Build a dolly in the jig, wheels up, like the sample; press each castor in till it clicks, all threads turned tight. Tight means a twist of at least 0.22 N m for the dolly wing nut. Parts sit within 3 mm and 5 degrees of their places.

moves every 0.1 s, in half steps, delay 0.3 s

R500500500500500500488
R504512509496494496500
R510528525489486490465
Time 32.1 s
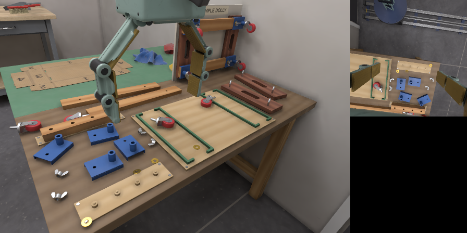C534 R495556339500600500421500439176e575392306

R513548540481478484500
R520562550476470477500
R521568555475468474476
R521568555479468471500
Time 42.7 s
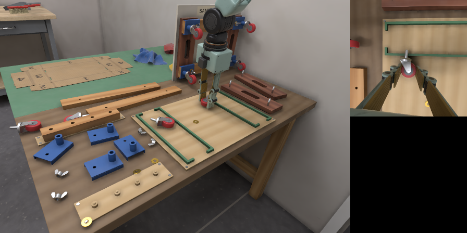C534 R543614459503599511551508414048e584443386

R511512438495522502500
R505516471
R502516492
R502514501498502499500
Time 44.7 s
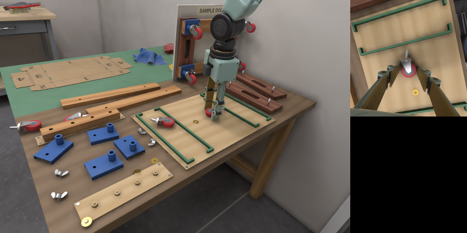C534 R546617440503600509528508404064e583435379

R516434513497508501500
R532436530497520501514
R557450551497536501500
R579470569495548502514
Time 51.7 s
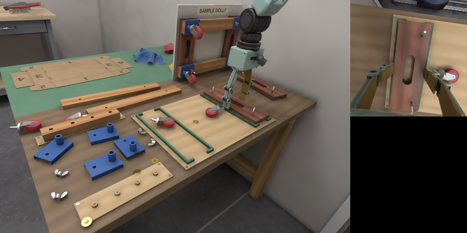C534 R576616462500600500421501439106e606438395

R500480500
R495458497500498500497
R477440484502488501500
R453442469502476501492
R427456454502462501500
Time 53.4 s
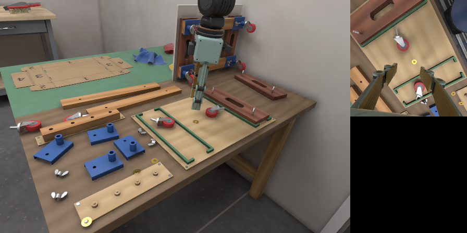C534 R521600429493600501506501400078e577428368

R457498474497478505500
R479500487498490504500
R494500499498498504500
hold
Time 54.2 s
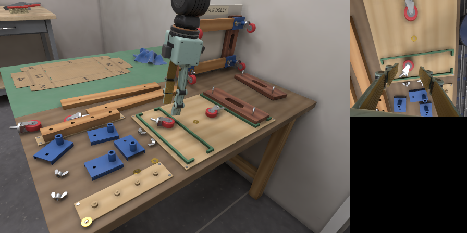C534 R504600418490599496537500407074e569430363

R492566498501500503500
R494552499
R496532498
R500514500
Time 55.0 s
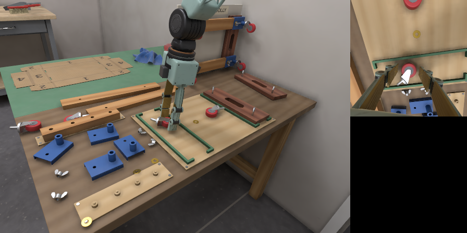C534 R501617418489599496537500407074e564441368

hold
hold
hold
hold
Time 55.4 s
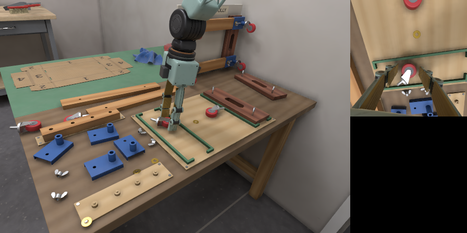C534 R502617418489599496537500407063e564441368

hold
hold
R502474501
R507448504
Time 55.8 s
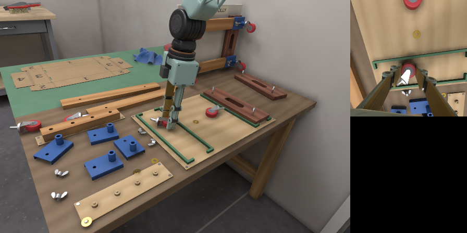C534 R502617418489599496537500407047e564441368

R534430522500502500500
R559434543500504500500
R584454560497504501500
R595478570498504499500
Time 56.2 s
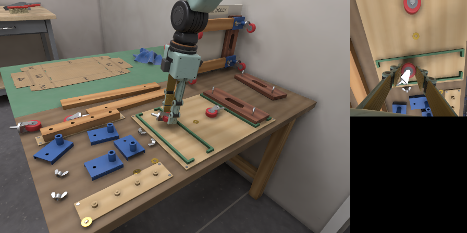C534 R504607420489599497536501407047e569434366

R599498574498504499500
R600500573499504497500
R600500573501506498500
R601502571
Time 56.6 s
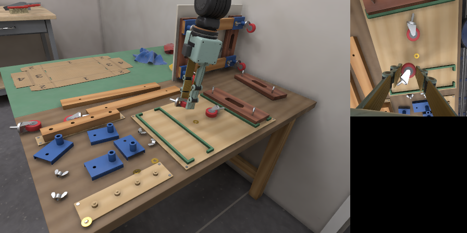C534 R521601432488599496534500406047e579429372

R601500571504504497500
R600500573504504497500
R601500571502504496500
R601502571501506498500
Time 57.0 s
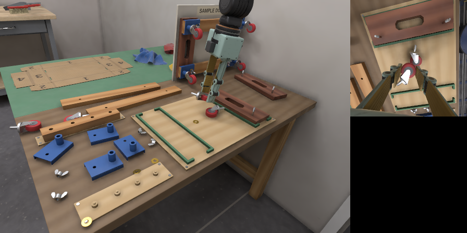C534 R544601448487599496531500405047e593430382

R598502572501506498500
R598500572501504498500
R599500570503504499500
R601502571503504499500
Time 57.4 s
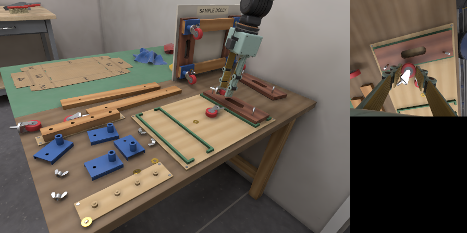C534 R566601464487599496527500404047e608432391

R600506573504506497500
R596516571
R586538561504504497500
R569560550503504499500
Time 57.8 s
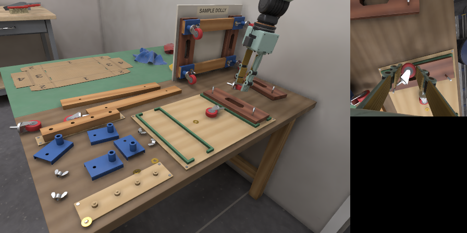C534 R588602479487599496524500403047e622436399

R539566529
R515554510
R502532501
R498520499
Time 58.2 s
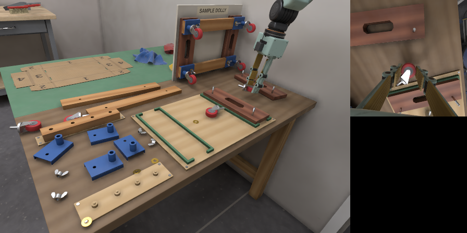C534 R606613492487599496522499402047e634449411

R496512498
R497512501
hold
hold
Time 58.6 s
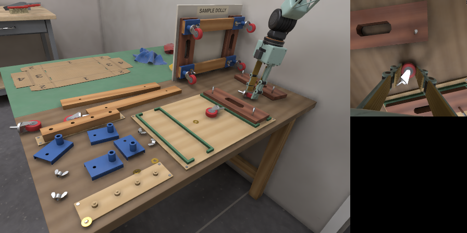C534 R606618492488599498522500402047e634451412

R500500500
hold
hold
hold
R500500500500500500515
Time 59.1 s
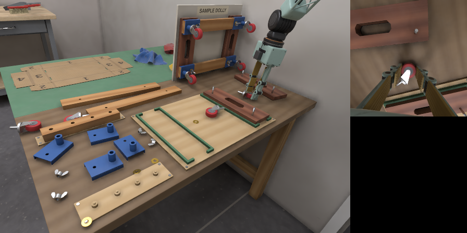C534 R606619492488599498522500402047e633452412

hold
hold
hold
hold
hold
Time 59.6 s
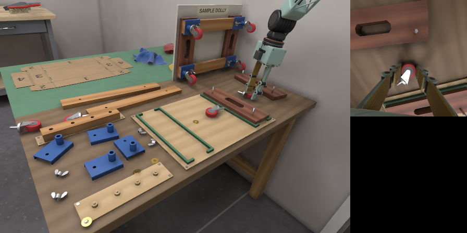C534 R606619492488599498522500402063e633452412

R500480500
R500458500500502500500
R501436503500512500500
R504434506498526499505
R508448511498544499500
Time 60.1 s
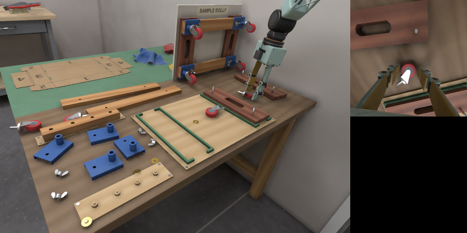C534 R606616492488599498521501402063e634448410

R510472516499558497508
R511490519499564497500
R512496517498566499504
R512498517498566499500
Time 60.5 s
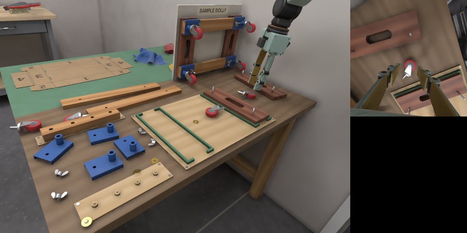C534 R607604494488599501496501400069e635441407

R511500519499564497503
R509500518499564497500
R512498517499564497503
R512498517499564497500
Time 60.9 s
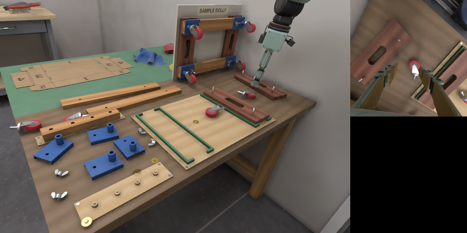C534 R610603498491599505448499415077e635441407

R511498519499566497504
R509498518498566499500
R510500516498564499503
R512500517498564499500
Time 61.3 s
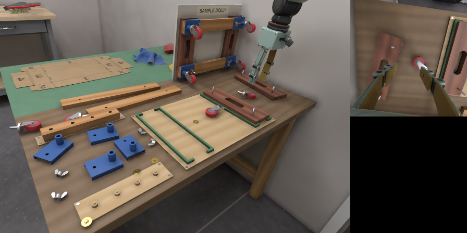C534 R612602502495600507413499450084e634443407

R512500517499564497504
R512500517498566499500
R510498516500566500503
R512498517500564500500
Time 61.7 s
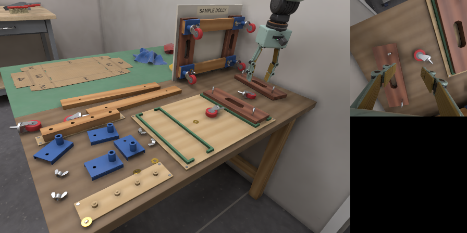C534 R614602505499600506400499491087e634445409

R510498516498564499504
R512500517498564499500
R512500517500564500503
R512498517499564502500
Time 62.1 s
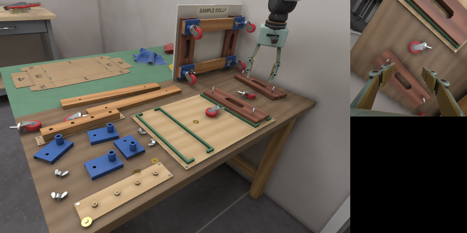C534 R617602509502600505411500546097e634450411

R511498519499564502504
R511502519499564502500
R510500516500564500503
R510498516502564501500
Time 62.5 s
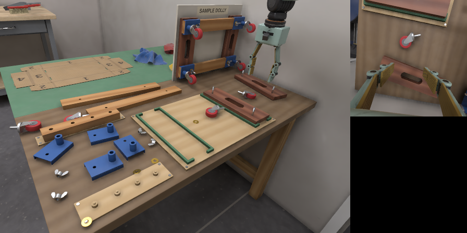C534 R619601513503600501445501583104e636455414

R509498518502564501503
R510498516501564503500
R509500518501564503504
R512500517501566503500
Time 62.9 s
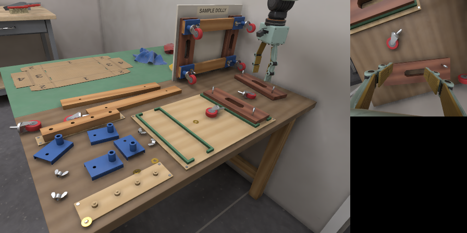C534 R621601517503600500485501599108e637458416

R512498517502564501503
R512498517502564501500
R509498518502564501503
R510502516502562501500
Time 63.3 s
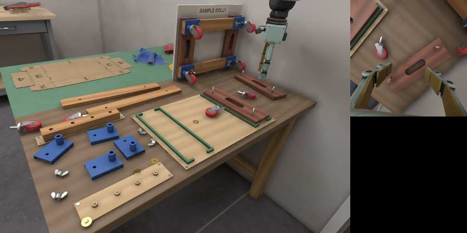C534 R623601520501600499535501594114e639462418

R510500516502558501500
R507498513502546501500
R504498509502530501500
R503498504500514500500
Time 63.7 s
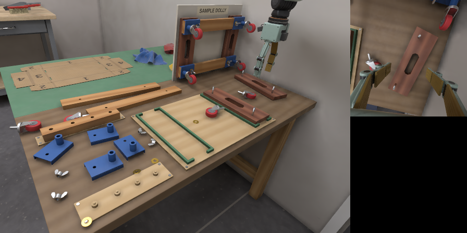C534 R626601524500600499579500562120e642465420

R502500501500504500503
hold
R500500500500500500503
hold
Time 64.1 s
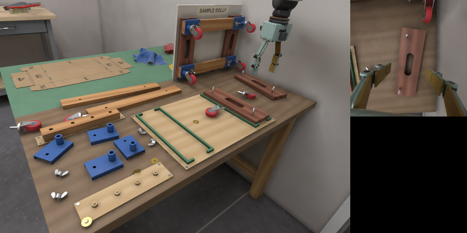C534 R627600526499600499590501545120e642466420

hold
hold
R499524502
R498550504
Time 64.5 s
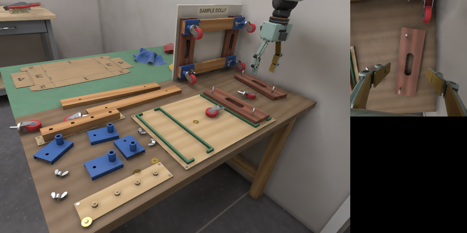C534 R627600526499600499590501544123e642466420

R498572504
R499572502503500499500
R502554501
R499534502
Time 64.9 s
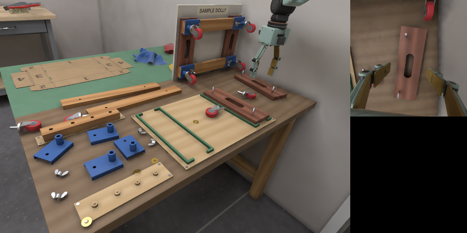C534 R627608526499600499590501544123e642470421

R500514500
hold
hold
R500498500500500500465
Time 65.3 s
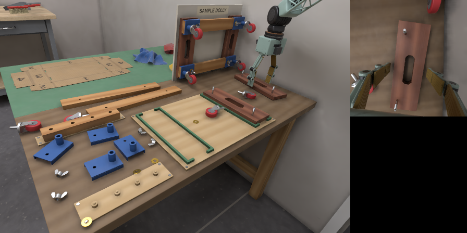C534 R627618527500600500590500544123e641477424

hold
hold
hold
hold
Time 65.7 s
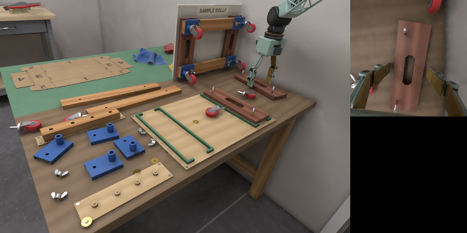C534 R627618527500600500590500545116e641477424

hold
R500502500
hold
hold
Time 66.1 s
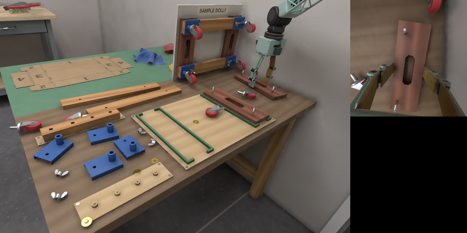C534 R627618527500600500590500545099e641477424

R505478494
R508450488
R508412488
R505394494
R497410505
R490440515
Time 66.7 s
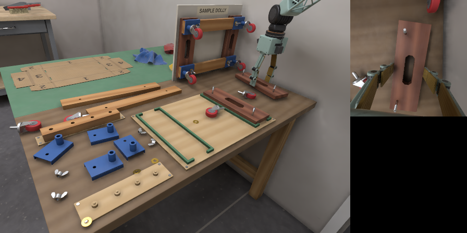C534 R628612525500600501590500545099e642468421

R491474513
R496490504
hold
hold
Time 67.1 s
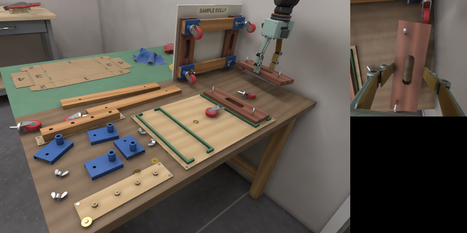C534 R627596526500600499590500544099e642465419

hold
hold
B500504500
B500514500
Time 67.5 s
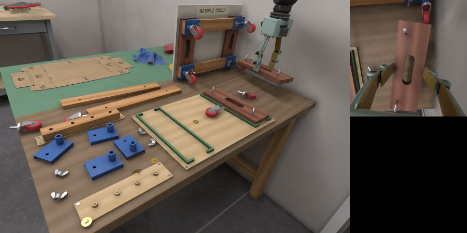C534 R627595527500600500590500545099e642464419

B500528500
B500541500
B500550500
B500554500
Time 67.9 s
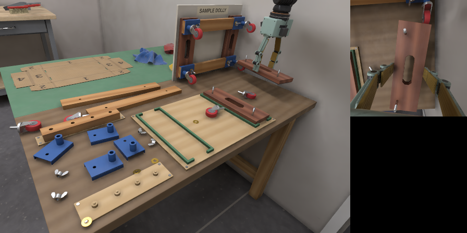C534 R624595524499600499590501544099e638464416

R500496500 B500554500
B500548500
B500539500
B500526500
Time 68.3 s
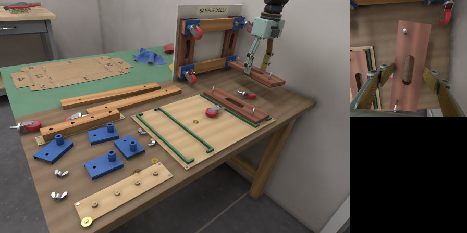C534 R606595511500600500590500545099e619464402

B500512500
hold
hold
hold
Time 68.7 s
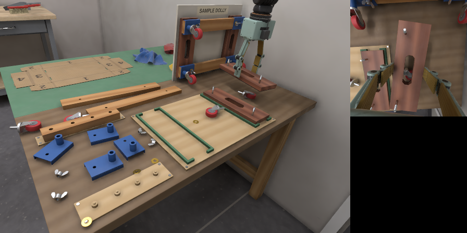C534 R594595501501600501590499545099e609463394

hold
hold
R488484487500488500500
R474476471500472500500
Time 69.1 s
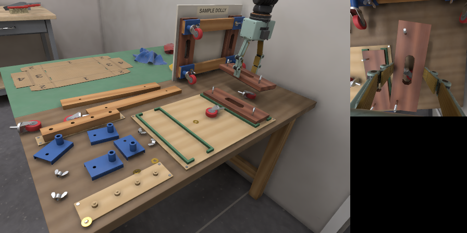C534 R595595502500600500590500545099e610464394

R458474454500456500500
R444484443500444500500
R437490435498438499500
R437492435498436499500
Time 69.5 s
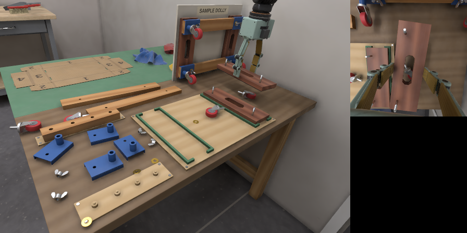C534 R592593499499600500584500554099e609460392

R437494435497436501500
R437496435496436503500
R438496435496436503500
R438496435497436501500
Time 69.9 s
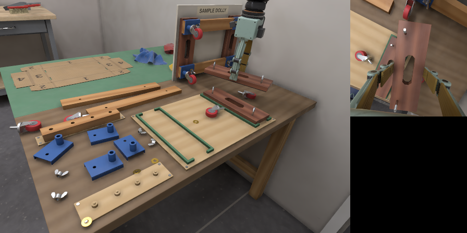C534 R577591484500600502544498590099e599444382

R438496433497436501500
R438494433497436501500
R437494435497436501500
R437496435495436502500
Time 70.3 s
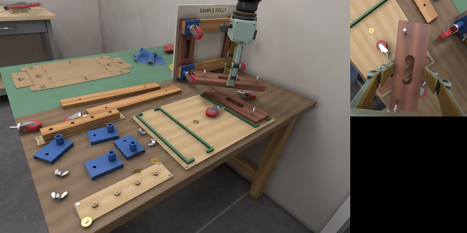C534 R565592471498600501501499600099e593438377

R437496435496436500500
R437496435497436501500
R437496435497436501500
R439496434496436503500
